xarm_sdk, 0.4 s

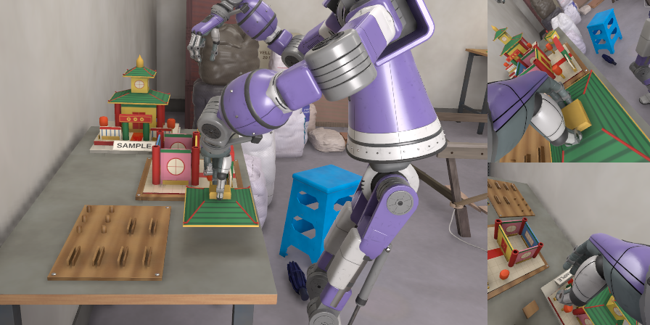R 474 -324 1108, 0 0 -100, 77 64 0, 37, tips 15 21 125, 24 73 126, 6 73 125, -10 40 66. L 340 247 891, 0 0 -100, -18 98 0, 45, tips 15 -17 124, 24 -77 125, 7 -77 125, -10 -41 58. Base. Camera 205 1343 1346, 7 -94 -33, -99 -9 5
right.set_servo_cartesian([474.5, -324.4, 1108.5, -179.9, 0.1, 129.6])
right.set_gripper_position(331)
right.move_thumb(15.0, 20.5, 124.7)
right.move_index(23.7, 73.3, 125.9)
right.move_middle(6.4, 72.6, 125.3)
right.move_ring(-9.9, 40.0, 65.5)
left.set_servo_cartesian([340.4, 247.3, 891.0, -180.0, 0.2, -169.7])
left.set_gripper_position(399)
left.move_thumb(14.9, -16.7, 124.3)
left.move_index(24.0, -76.6, 125.1)
left.move_middle(6.6, -76.8, 125.1)
left.move_ring(-9.9, -41.2, 58.2)
base.move(0.0, 0.0, 0.0)

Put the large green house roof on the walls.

right.set_servo_cartesian([474.5, -324.5, 1108.2, -179.9, 0.1, 129.6])
right.set_gripper_position(332)
right.move_thumb(15.1, 20.4, 124.7)
right.move_index(23.7, 73.4, 125.8)
right.move_middle(6.3, 72.6, 125.3)
right.move_ring(-9.9, 39.8, 65.5)
left.set_servo_cartesian([372.5, 188.0, 958.8, -179.9, 0.1, -169.7])
left.set_gripper_position(266)
left.move_thumb(15.1, -25.2, 123.4)
left.move_index(23.0, -71.5, 125.1)
left.move_middle(6.6, -72.7, 124.0)
left.move_ring(-9.9, -42.1, 56.4)
